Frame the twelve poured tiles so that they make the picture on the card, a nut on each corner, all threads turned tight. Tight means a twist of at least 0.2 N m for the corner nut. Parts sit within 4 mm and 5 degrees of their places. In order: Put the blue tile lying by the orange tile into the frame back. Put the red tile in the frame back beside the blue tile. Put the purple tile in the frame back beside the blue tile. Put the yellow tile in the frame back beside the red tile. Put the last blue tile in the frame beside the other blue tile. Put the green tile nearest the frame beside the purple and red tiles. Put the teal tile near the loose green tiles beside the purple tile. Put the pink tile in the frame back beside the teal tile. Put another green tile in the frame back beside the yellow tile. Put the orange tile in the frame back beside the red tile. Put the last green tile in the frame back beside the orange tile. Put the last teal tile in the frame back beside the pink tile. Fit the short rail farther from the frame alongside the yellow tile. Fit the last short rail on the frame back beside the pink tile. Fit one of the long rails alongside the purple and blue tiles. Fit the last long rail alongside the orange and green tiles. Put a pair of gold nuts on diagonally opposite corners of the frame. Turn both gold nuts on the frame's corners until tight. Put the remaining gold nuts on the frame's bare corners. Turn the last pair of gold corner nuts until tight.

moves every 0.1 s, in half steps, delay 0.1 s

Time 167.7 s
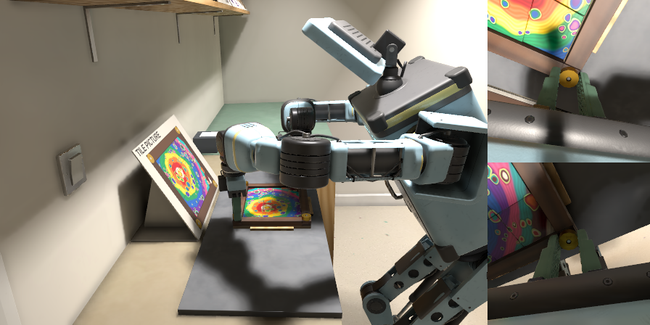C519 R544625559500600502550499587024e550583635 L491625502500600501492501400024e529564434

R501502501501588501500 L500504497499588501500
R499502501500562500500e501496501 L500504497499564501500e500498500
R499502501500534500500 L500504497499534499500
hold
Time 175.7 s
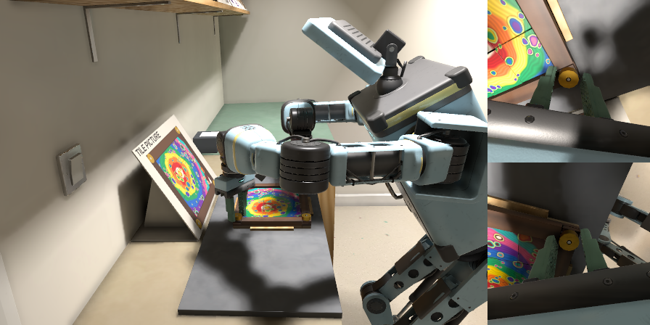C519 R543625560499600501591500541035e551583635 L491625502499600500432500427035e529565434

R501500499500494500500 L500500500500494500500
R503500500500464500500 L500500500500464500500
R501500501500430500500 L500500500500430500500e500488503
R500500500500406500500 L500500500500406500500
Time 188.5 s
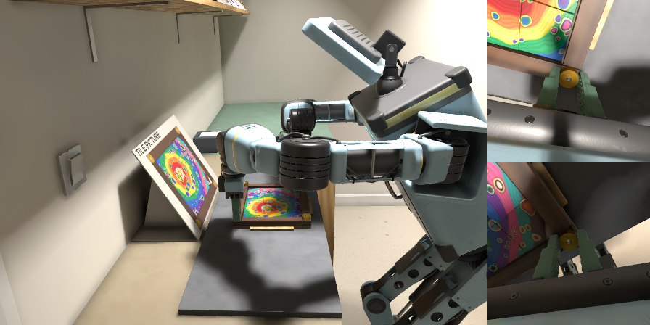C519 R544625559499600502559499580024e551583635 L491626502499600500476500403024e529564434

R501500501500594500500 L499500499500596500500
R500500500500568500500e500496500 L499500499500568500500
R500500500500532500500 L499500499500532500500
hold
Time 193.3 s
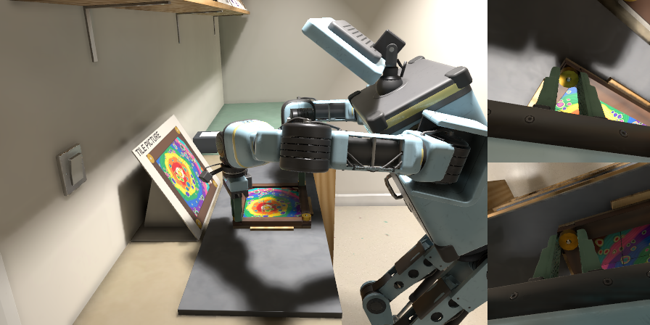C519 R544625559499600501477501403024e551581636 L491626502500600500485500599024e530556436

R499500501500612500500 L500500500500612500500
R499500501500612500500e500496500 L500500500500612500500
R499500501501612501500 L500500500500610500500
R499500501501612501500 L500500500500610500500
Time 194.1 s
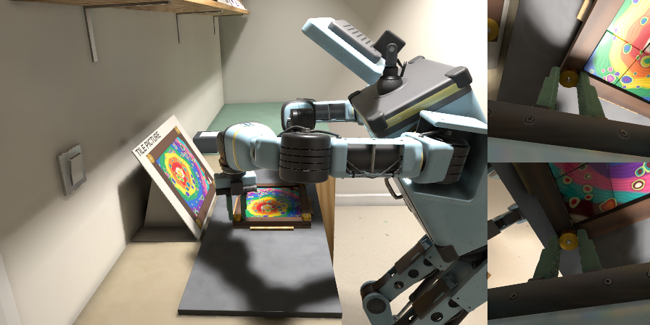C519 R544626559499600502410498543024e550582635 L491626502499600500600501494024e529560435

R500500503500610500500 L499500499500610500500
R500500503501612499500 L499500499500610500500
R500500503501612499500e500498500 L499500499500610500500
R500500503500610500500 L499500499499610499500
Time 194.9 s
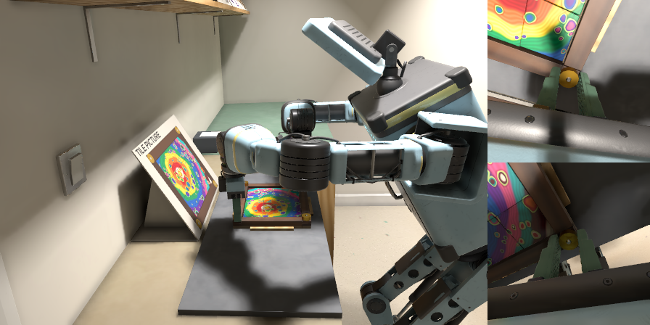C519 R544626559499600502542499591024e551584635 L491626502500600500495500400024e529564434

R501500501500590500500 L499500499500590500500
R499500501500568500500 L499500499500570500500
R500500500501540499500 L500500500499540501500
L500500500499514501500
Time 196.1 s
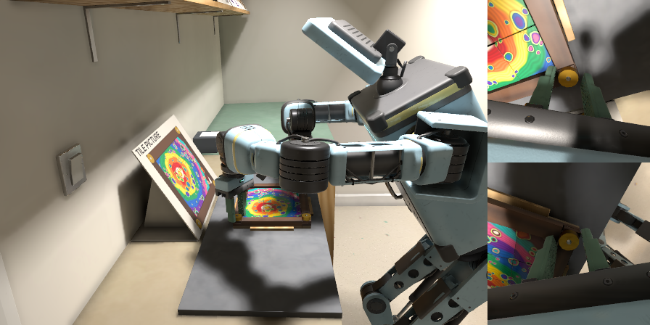C519 R544626560500600502587499549034e551584635 L491626502500600500438500421035e529565435

hold
R500498500 L500498500
R500488500 L500488500
R501472501 L500474500
R504452507e500450508 L501460496
R508438518e509434520 L502448489
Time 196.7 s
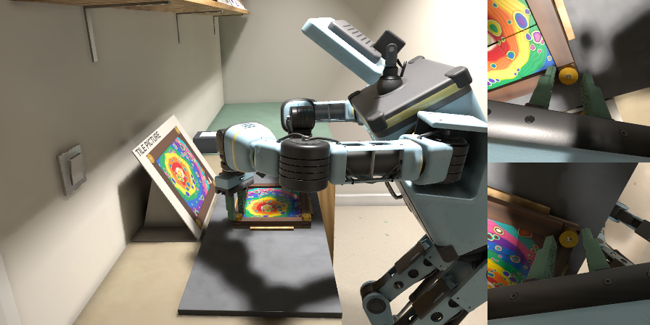C519 R544621560500600502587499549034e550578636 L491622502500600500438500421035e529562434

R517432543e531440543 L505442469
R525434567e556440563 L510442449
R528442576e569450570 L512448435
R528452570500500500500 L513454430
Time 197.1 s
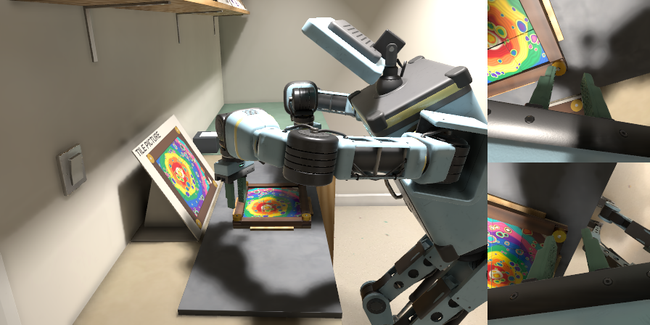C519 R548607571499600502587500549034e561566647 L493610493499600500438500421035e534557426

R522466553 L512462435
R512478536 L508468445
R505490518 L506478459
L503484473500500500500
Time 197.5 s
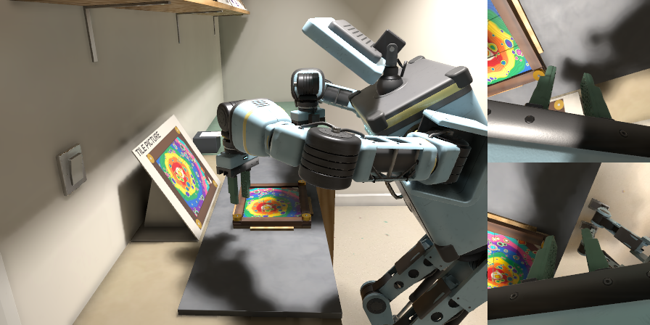C519 R552601581499600502587500549034e569564654 L495602480499600500438500421035e540555416

R500500500500500500500 L504492487
L501498496
hold
hold
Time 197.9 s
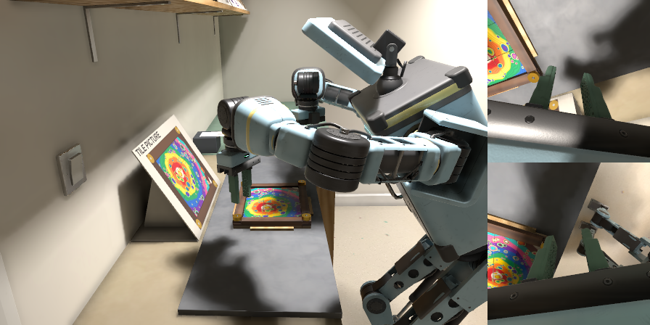C519 R552600581499600502587500549034e569564654 L496600478499600500438500422035e540555415

hold
hold
hold
hold
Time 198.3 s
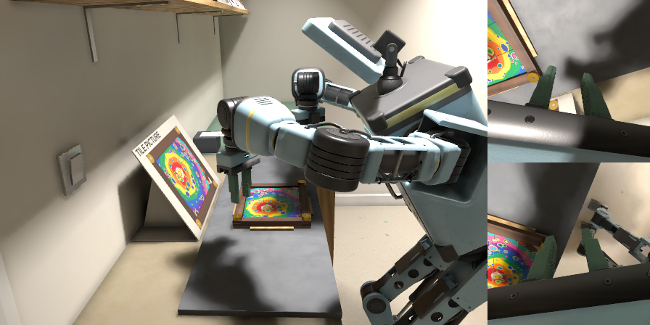C519 R552600581499600502587500549034e569564654 L495600478499600500438500421035e540555415

hold
hold
hold
hold
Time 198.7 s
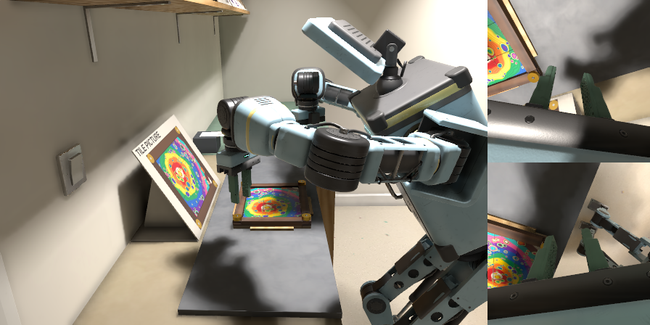C519 R552600581499600502587500549034e569564654 L495600478499600500438500421035e540555415

done
